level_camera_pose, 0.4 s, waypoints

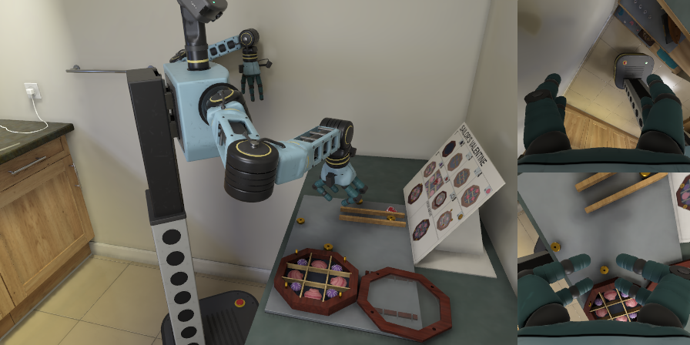R 201 522 863, 14 97 19, 79 1 -61, 28, tips 19 -22 109, 19 22 109, -19 22 109, -19 -22 109. L -44 378 1501, 0 100 0, 33 0 -94, 112, tips 19 66 131, 19 -66 131, -19 -66 131, -19 66 131. Base. Camera 662, -2 44 90, 100 4 0
R550630466514597519579501439028t500500500i500500500m500500500r500500500 L489594625500600500533500406112t500500500i500500500m500500500r500500500 B500500500

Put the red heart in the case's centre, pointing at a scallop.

R566629471523597503514500401037t500496502i500504502m500504502r500496502 Li500500501
